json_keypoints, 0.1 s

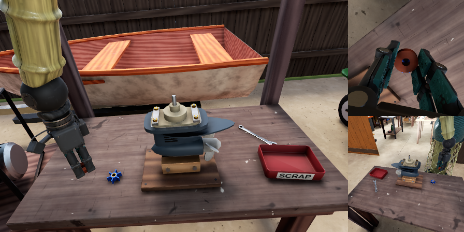R 548 31 148, -1 0 -100, 62 79 0, 32. Base. Camera 236 -330 553, 80 20 -56, 20 -98 -7
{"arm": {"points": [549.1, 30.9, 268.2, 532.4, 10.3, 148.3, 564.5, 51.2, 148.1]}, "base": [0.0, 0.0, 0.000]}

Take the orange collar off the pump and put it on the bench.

{"arm": {"points": [544.1, 37.6, 215.0, 540.9, 28.9, 95.0, 548.6, 47.4, 95.1]}, "base": [-0.1, 0.0, 0.000]}
